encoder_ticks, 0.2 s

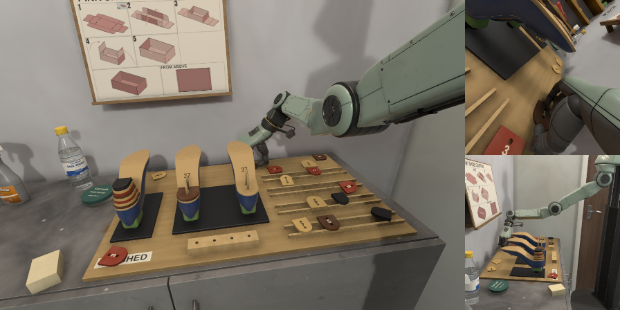R joints 19 50 35 38 -77 -95, 776 -112 13, 13 -5 -99, 38 92 0, 29, tips 21 23 131, 22 90 131, 8 52 89, -14 48 79. Torso joints 623. Base. Camera 144 282 423, 80 -41 -43, -47 -88 -5
2266,2622,2443,2475,1166,965,29,21,23,131,22,90,131,8,52,89,-14,48,79,623,0,0,2048

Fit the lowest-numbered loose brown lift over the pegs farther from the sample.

2266,2624,2437,2475,1170,963,25,21,25,131,22,87,130,8,52,85,-14,48,76,623,0,0,2048
